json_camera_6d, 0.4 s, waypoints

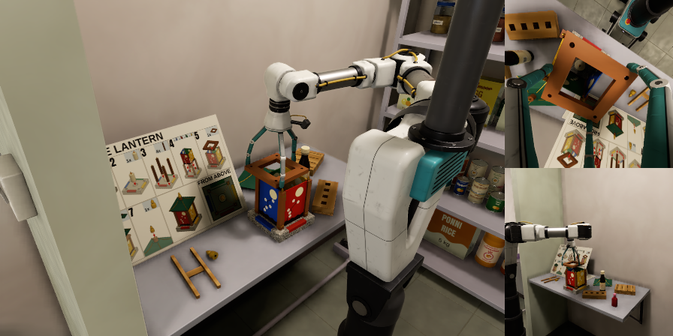R 71 1 1140, -3 84 54, -76 33 -56, 162, tips 0 -84 200, 77 45 199, -76 46 200. Base. Camera 808, 1 -86 -50
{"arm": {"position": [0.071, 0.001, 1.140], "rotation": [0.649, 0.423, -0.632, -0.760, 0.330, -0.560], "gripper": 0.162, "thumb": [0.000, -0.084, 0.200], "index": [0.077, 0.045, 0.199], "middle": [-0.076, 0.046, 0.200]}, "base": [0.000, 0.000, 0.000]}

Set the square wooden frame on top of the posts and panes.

{"arm": {"position": [0.098, 0.002, 1.165], "rotation": [0.624, 0.438, -0.647, -0.781, 0.321, -0.536], "gripper": 0.147, "thumb": [0.000, -0.077, 0.202], "index": [0.053, 0.037, 0.204], "middle": [-0.052, 0.038, 0.204]}, "base": [0.000, 0.000, 0.000]}
